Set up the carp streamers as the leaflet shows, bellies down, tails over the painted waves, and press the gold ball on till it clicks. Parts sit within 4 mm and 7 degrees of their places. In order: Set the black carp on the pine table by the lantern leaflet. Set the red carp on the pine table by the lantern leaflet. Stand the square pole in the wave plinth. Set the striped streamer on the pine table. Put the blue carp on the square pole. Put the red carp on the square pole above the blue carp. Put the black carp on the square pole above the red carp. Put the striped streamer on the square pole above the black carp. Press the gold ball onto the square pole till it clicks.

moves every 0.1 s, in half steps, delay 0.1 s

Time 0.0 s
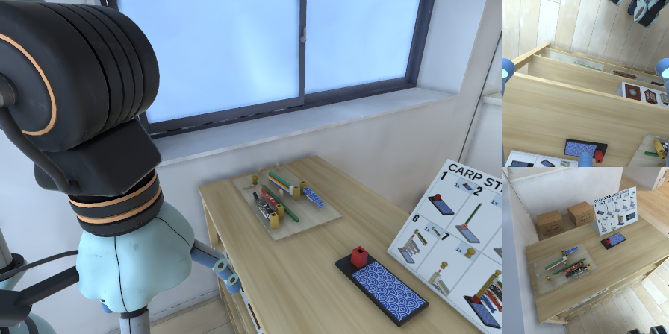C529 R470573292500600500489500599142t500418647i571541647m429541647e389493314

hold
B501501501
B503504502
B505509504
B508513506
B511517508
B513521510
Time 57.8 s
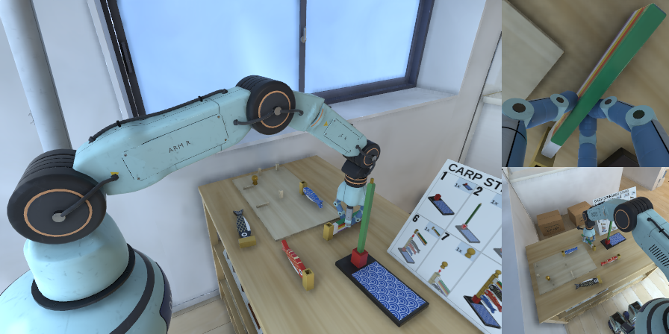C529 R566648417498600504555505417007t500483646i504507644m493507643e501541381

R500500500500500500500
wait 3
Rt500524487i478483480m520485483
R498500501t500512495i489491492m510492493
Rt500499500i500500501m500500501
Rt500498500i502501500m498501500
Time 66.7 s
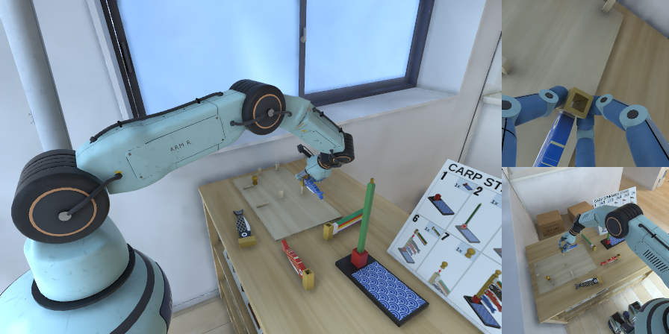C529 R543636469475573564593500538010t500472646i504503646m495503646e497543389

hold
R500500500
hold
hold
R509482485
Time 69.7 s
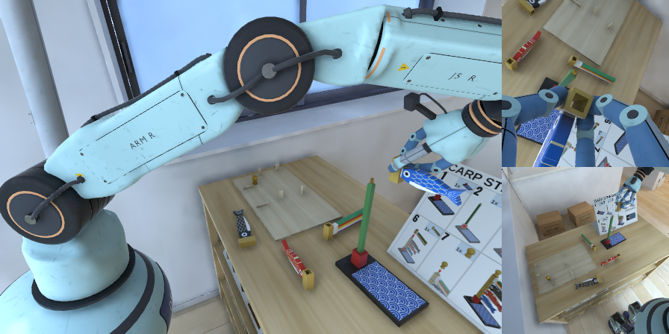C529 R571572369471576558589500545010t500472646i504503646m495503646e503517338

R490502517499498498500
R479504533
R472504542
R472506542
R478512531
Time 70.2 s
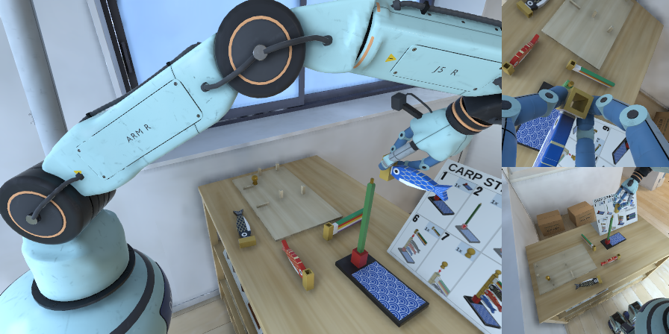C529 R568573374471577558589499545010t500472646i504503646m495503646e500512341

R487516521
R494518511
R497518503
R500518500
R502518499
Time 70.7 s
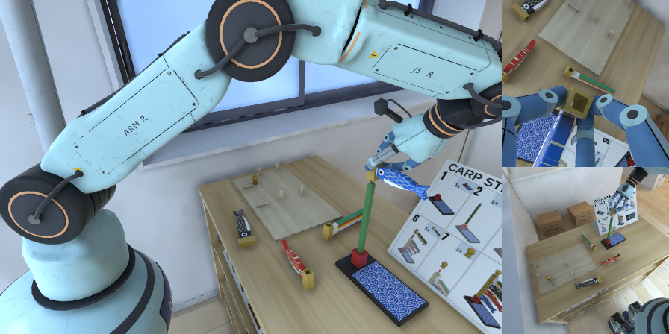C529 R564577380471577558589499545010t500472646i504503646m495503646e498509344

R500520500
R500522500
R500530500
R499540498
R499550498
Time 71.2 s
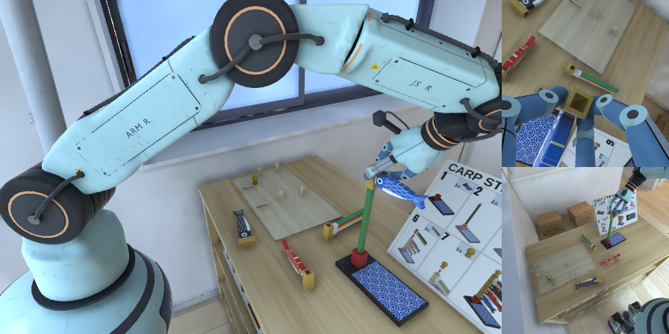C529 R564583380471577558589499545010t500472646i504503646m495503646e499511344

R500556500
R500564500
R500572500
R500574500
R500574500
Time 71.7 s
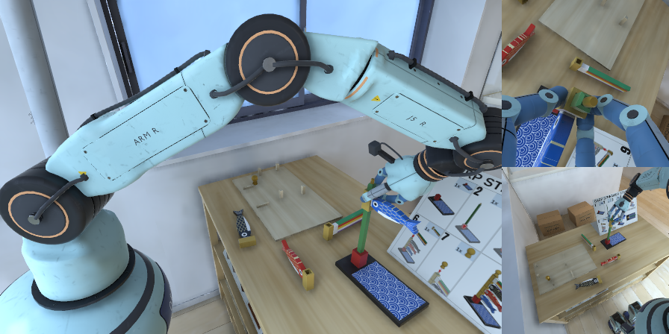C529 R564600380471576558589499546010t500472646i504503646m495503646e503517344

R500574500
R500572500
R500570500
R500562500
R500552500
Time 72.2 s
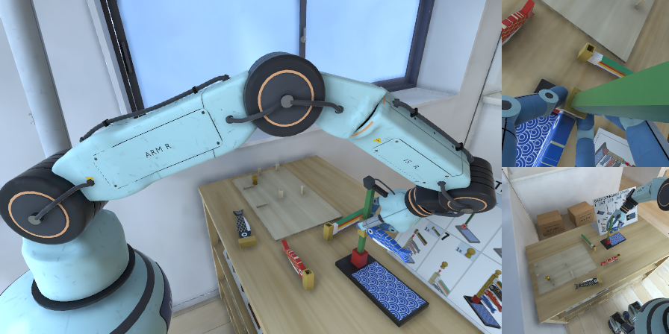C529 R564620380471576558589499546010t500472646i504503646m495503646e507528344

R499544498
R499534498
R500526500
R500520500
R500516500
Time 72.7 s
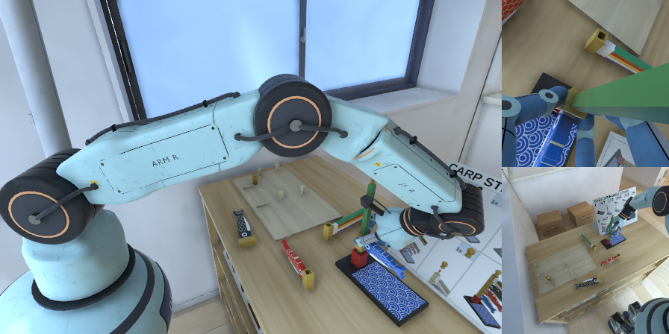C529 R564630380471576558589499546010t500472646i504503646m495503646e510535344

R500510500
R500506500
hold
hold
Rt500491501i502501499m498501499
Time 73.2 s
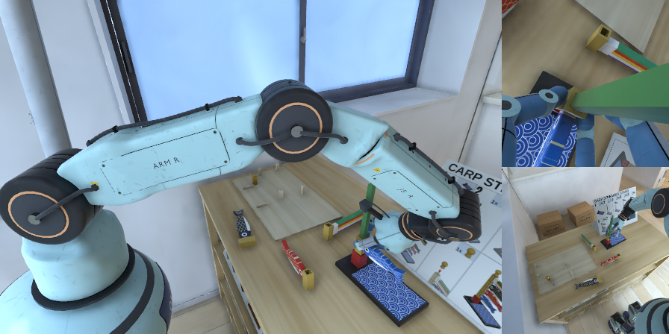C529 R564633380471576558589499546010t500473646i504503646m495503646e510537344

Rt500486500i507503501m494504500
Rt500484500
Rt500491500
Rt500503500i503502500
Rt500507500i501501500
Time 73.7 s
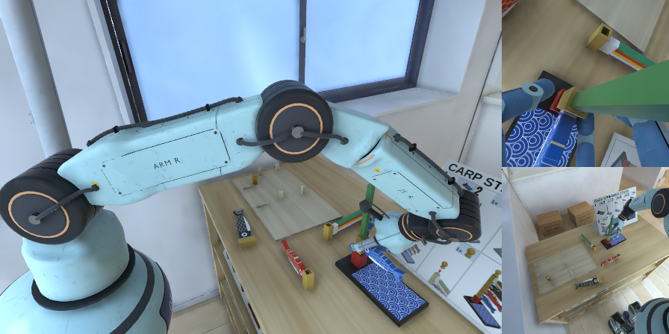C529 R564633380471577558589499546029t500457646i511506647m489507646e510537344

Rt500505500
hold
Rt500499501
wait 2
R508484484
R518464466
R527442452497494499500
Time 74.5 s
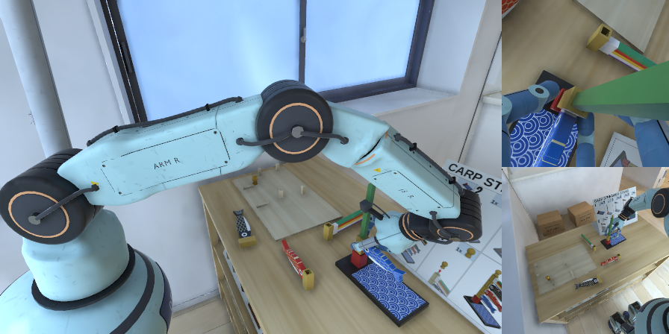C529 R564632379471577557589499546027t500462647i512507647m489507646e510537343

R531426450495486498500
R528408458491470495500
R519400464486454493500
R504412468485446491500
R486438471485444491500
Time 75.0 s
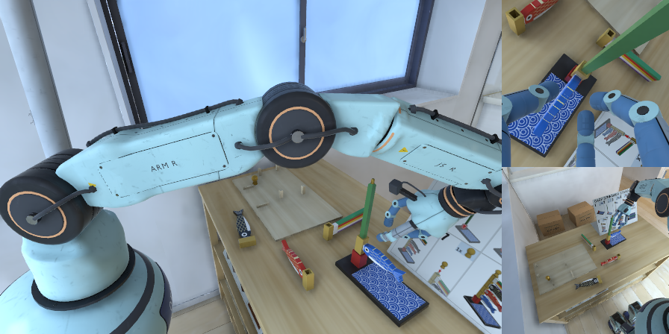C529 R571613367465580548580499559027t500462647i512507647m489507646e510538340

R471458473486444493500
R459474474486442493500
R449492476487442495500
R441502479487442495500
R436514481488442497500
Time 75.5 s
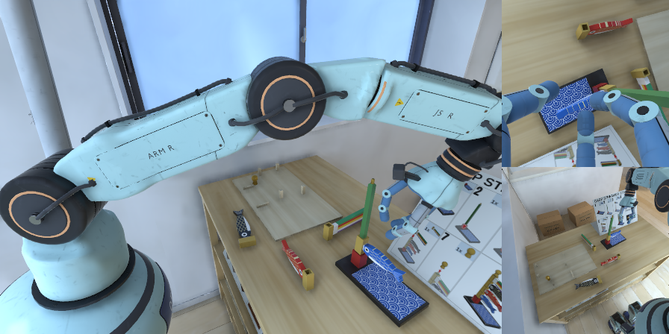C529 R563600358455588514536504593027t500462647i512507647m489507646e507527346

R428520485488440498500
R428526489489442500500
R428532494489440500500
R430536499488440503500
R432536505489442505500
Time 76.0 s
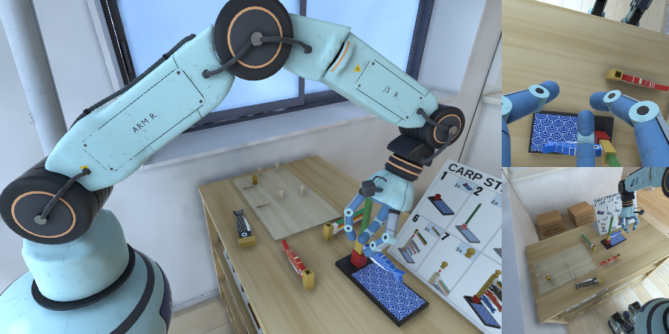C529 R547605353457589485490512599027t500462647i512507647m489507646e496509354

R437536509490442507500
R443536513492442506500
R449536517492444508500
R455532521490444508500
R465530526491444510500
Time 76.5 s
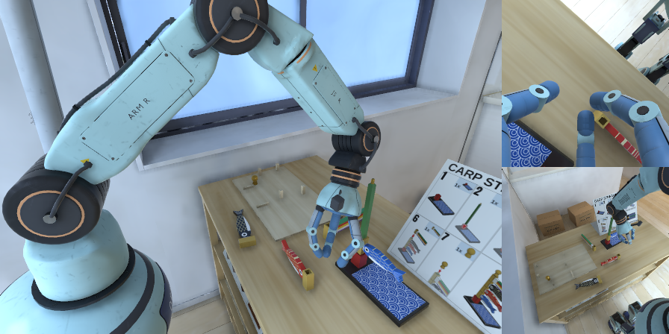C529 R529616354471584454435518574027t500462647i512507647m489507646e489502364

R474526531491444510500
R483524531491444510500
R488520533491444510500
R493516535492444512500
R496514536492444512500
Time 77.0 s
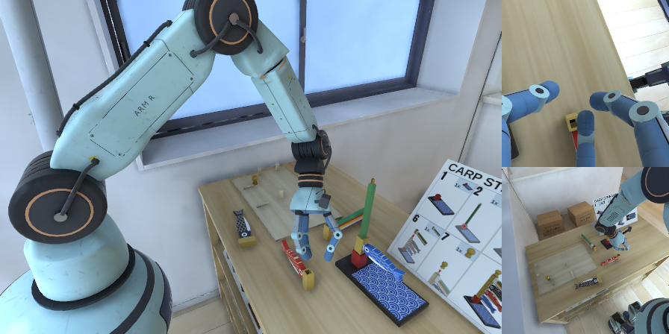C529 R523622361492578437406515530027t500462647i512507647m489507646e485503376

R494514533492444512500
R491512530492446512500
R486512523493452509500
R484512518495458509500
R482516510497470508500
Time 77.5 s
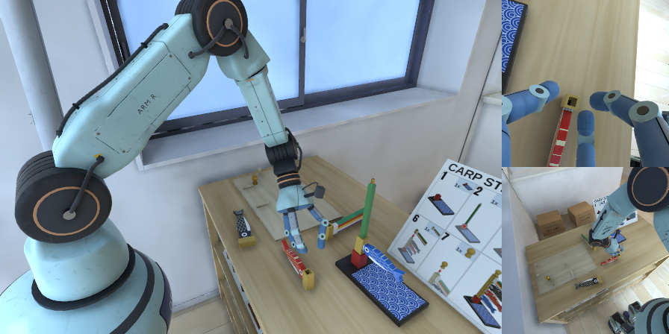C529 R522625369515573434402505483027t500462647i512507647m489507646e480504385

R482520503498480505500
R487514501
hold
hold
hold
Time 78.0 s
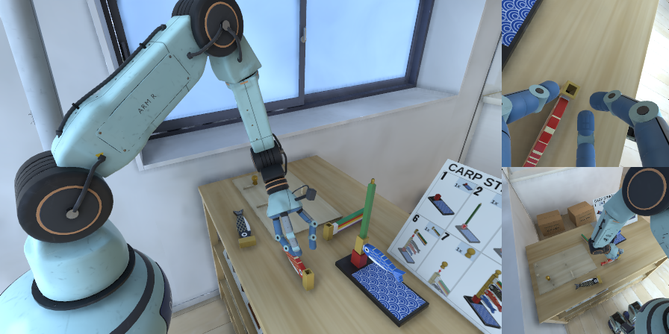C529 R519629371525573436407500463027t500462647i512507647m489507646e479504387

hold
R503516492
R506536484502502499500
R507548480502504499500
R507554480
R506554482
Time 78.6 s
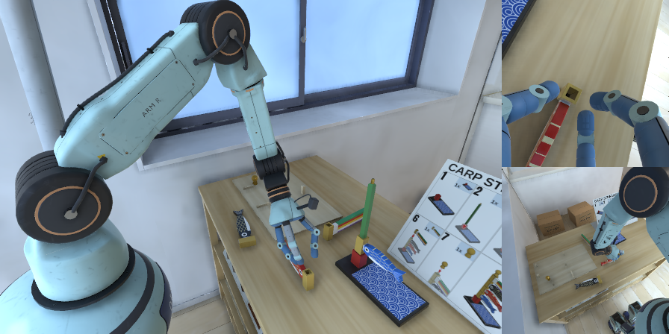C529 R520635368524573436406500465027t500462647i512507647m489507646e482509388

R504550483
R503540488
R503528492
hold
R499504498
